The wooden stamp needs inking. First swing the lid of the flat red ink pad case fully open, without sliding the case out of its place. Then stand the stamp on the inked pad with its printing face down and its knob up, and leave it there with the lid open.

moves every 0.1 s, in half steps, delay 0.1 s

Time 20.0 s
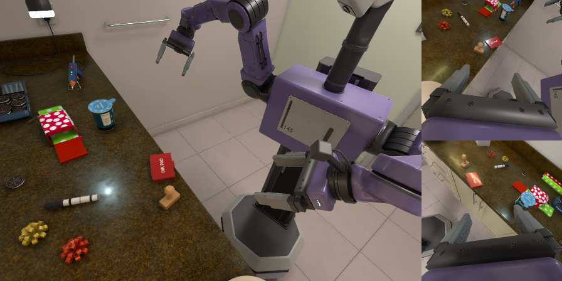C542 R470601451470563429407463507094e527539422 L537596322437562548549484585094e654554310

hold
R500496500 L500496500
R500484500e500484500 L500484500e500484500
R500468500e500468500 L500468500e500468500
R500450500e501450502 L500450500e500452500
R501434502e506440501 L500434500e501442502
R501430502e507438503 L500430500e501438502
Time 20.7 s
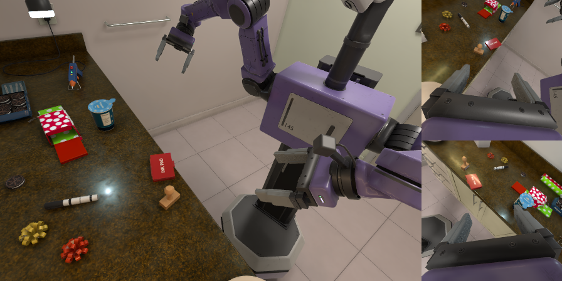C542 R470597451470563429407463507094e528535422 L537592322437562548549484585094e654550311

R500434500e506438501 L500432500e501438502
R500436500e503440501 L500436500e501438502
R500440500e500440500 L500440500e501440502
R500440500e500440500 L500440500e501440502
R500442500e500442500 L500442500e500440500
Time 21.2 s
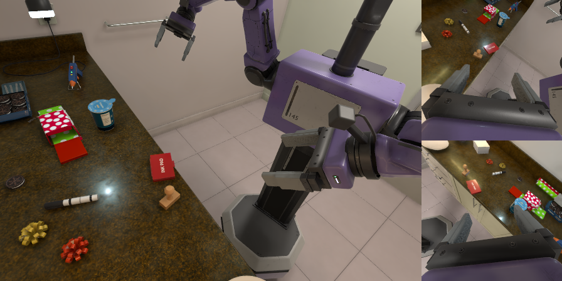C542 R470583451470563429407463507094e529521422 L537578322437562548549484585094e654536311

R500442500e500442500 L500444500e500442500
R500444500e499442498 L502444499e500442500
R500450500e494444499 L500450500e501444497
R500464500e491454497 L500464500e501454497
L500480500
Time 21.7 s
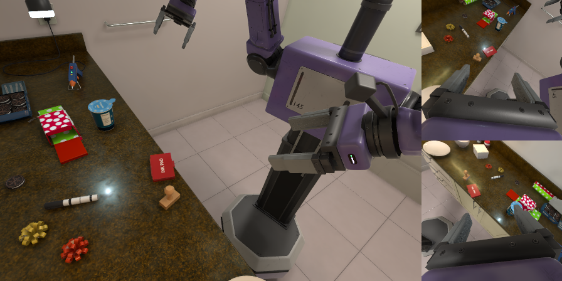C542 R470572451470563429407463507094e528511422 L537567322437562548549484585094e654525311

hold
hold
hold
hold
hold
R498504497
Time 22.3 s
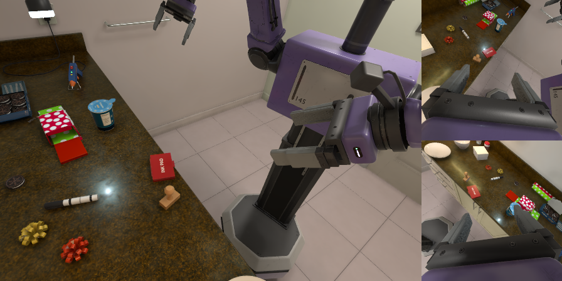C542 R470571451470563429407463507094e527509422 L537566322437562548549484585094e654524310

R490512492497500499500
R481526482497498499500e488502508
R469542472494498499500e483502514
R462556461493496497500e479502519
R457572450492496496500e474506522
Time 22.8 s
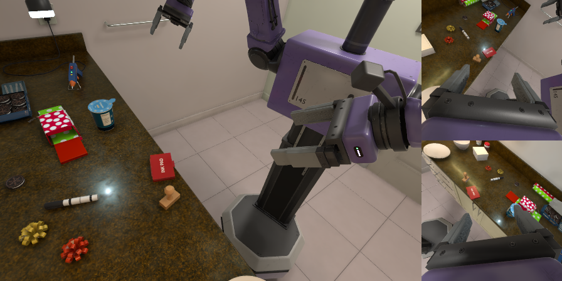C542 R466576447471562427407464507094e525509424 L537566322437562548549484585094e654524311

R455586436492496496500e469508526
R454600420491494497500e464510529
R457610404491494497500e461512531
R462620386491492497500e457516536
R473624366492490496500e455518537
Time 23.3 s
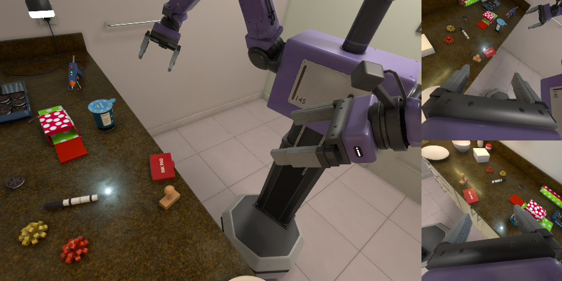C542 R457595432476557422406467505094e518511429 L537566322437562548549484585094e654524311

R487622347492488496500e455522540
R502616330493486497500e456524542
R516606316494486499500e456526542
R526592309498488504500e458526542
R527576318506490508500e463526539
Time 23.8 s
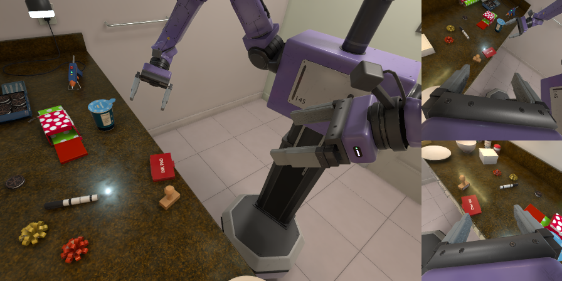C542 R456615404483554418405469499094e511515436 L537566322437562548549484585094e654524311

R519560341516496513500e470522534
R504550377527504515500e477518530
R494546415537510516500e482514524
R487544451544512516500e487512516
R487544480551514512500e491510511
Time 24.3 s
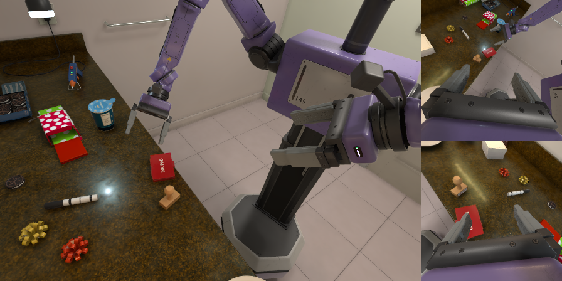C542 R457628377477565428408461494094e504520443 L537566322437562548549484585094e654524311

R493540500555514507500e494508509
R503538515556512501500
R513532523555508497500e494506506
R523526528552506492500e493504504
R532518529550504488500e493506507
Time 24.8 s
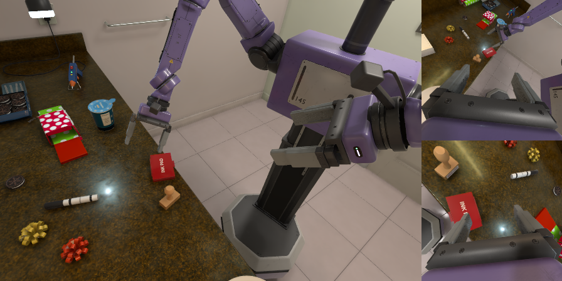C542 R457635378471584453408462488094e503521444 L537566322437562548549484585094e654524311

R540512531545502484500e494504506
R543506529542500484500e496504505
R544502526537498483500e496504505
R543498522532496483500
R539496519528496484500
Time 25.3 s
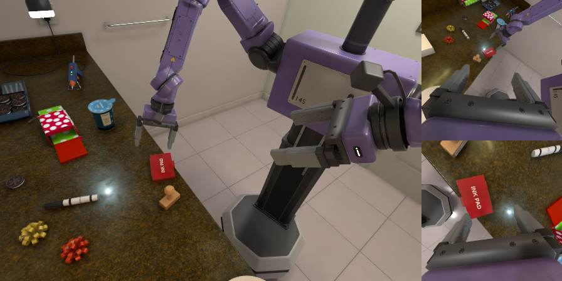C542 R465636384481596481405477478094e502522445 L537566322437562548549484585094e654524311

R534496515522496486500
R528496513517498489500
R520496508509498492500
hold
hold
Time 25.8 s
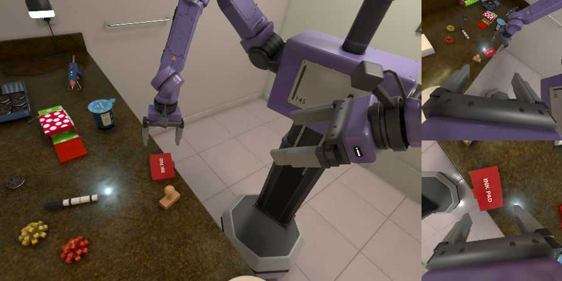C542 R470636386488599491404486475094e502522445 L537566322437562548549484585094e654524311

R501500502502500499500
R500500500
hold
hold
R500500500 L494506506497502502500
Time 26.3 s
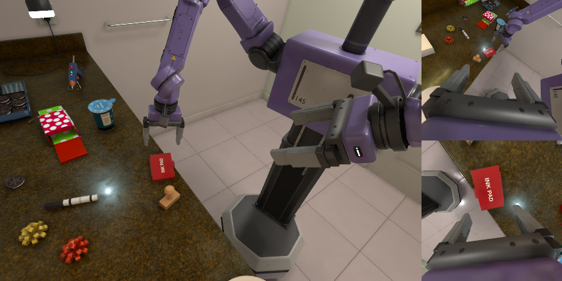C542 R470636386489599492404487474094e502522445 L537566322437562548549484585094e654524311

R500502500 L488516515493504507460
R500504500 L474536529484508513460
R497506499 L461554543477512520460
R497506499 L449570556469514526472
R497508499500500500493 L441580563465518531500
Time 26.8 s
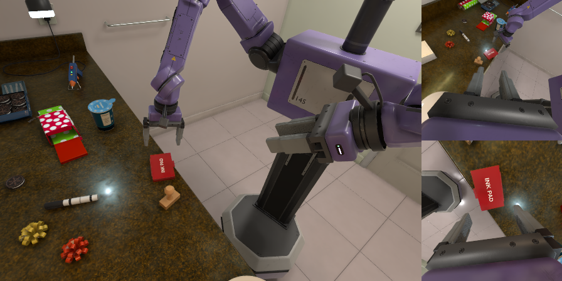C542 R470636386489599492404487475094e502523444 L533571327435561545554494584026e652524310

L437584568463518532500
R499508498 L437590571462518533500
R499508498 L435592572462518533500
R499512498 L436594574461520536500
R499514498 L435596575463520534500
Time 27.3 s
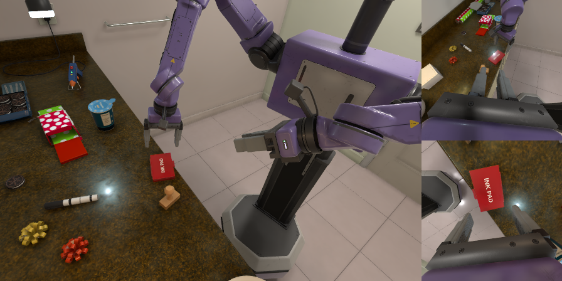C542 R470638386489599492404487475087e501524443 L520590341427557539562529573026e637528307

R499516498 L435598575463520534500
R499516498 L433600576462518533500
R500516500 L433602576460518534500
R500516500 L431604577460518534500e382560521
R498516501 L432606579461520536500e380566532
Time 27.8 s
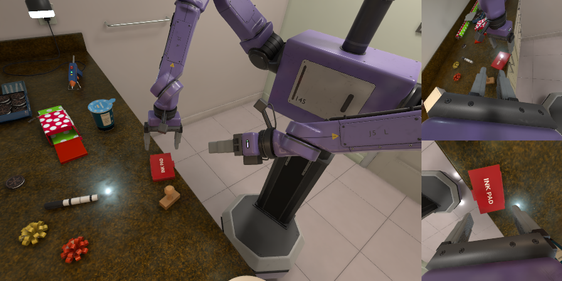C542 R470641386489599492404487475087e499525442 L507609355420550535560559554026e617537308

R499512498 L432610579463520534500e381574541
R500510500 L434612578465520533500e383580552
R500508500 L434614578463518532500e389592557
R500506500 L436612577463518532500e398598563
R500506500 L439608574465516531500e410600567
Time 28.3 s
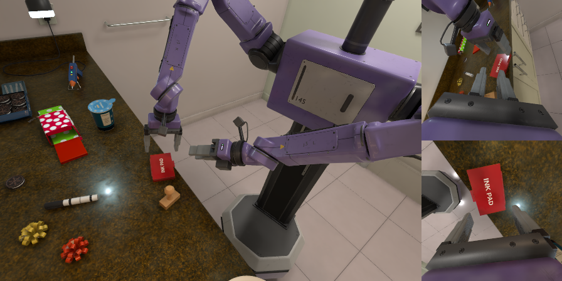C542 R469643386489599492404487475087e499526441 L495628368416541534552579532026e599549315

R500506500 L445600568468516528500e429606559
R500506500 L457580555474512522500e455598540
R500506500 L469558540481508515500e476584521
R502504499 L483534521489504509500e489554509
Le497532502
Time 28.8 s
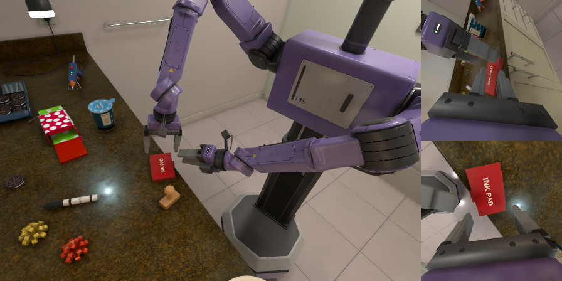C542 R469644386489599492404487475087e498526440 L486644380413534535540591512026e586568324

hold
hold
hold
hold
R500508500 L493510497
R499518498 L488518496
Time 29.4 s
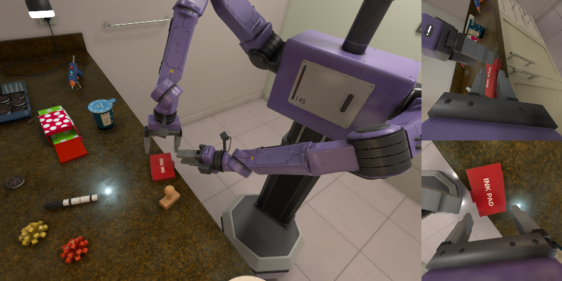C542 R469645385489599492404487475087e498527440 L486646380413533535539591511026e586572324

R497532499 L481524493
R496542498 L474524491
R496542498 L472518490
R496536498 L474512491
R496528498 L484504494
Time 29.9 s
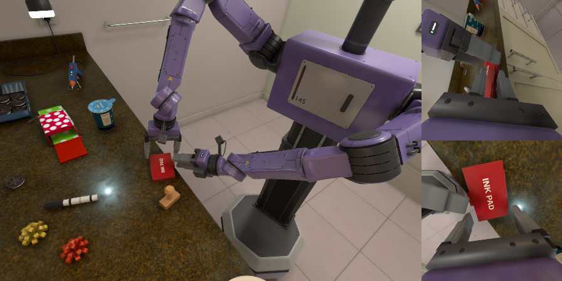C542 R469651385489599492404487475087e496530437 L482649379413533535539591511026e585577325

R499520498
hold
L498500501
hold
hold
R500500500
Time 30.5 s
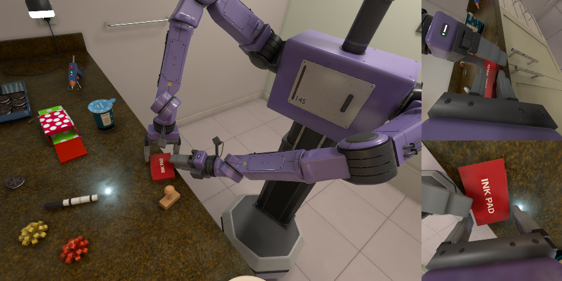C542 R468654385489599492404487475087e495532435 L480650379413533535539591511026e585579326

R500500500500500500460
R500500500500500500460
R500500500500500500460
R500500500498500501490
R500500500498500501490 L500498500
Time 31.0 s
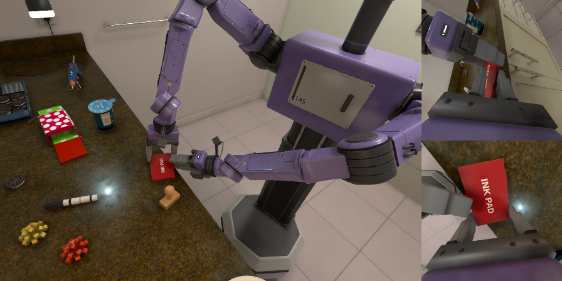C542 R468654385489599492404487475072e495532435 L480650379413533535539591511026e585579326

R500500500500500500490 L500492500
L500486500500502500500
L497480499
L497478499
L496474498
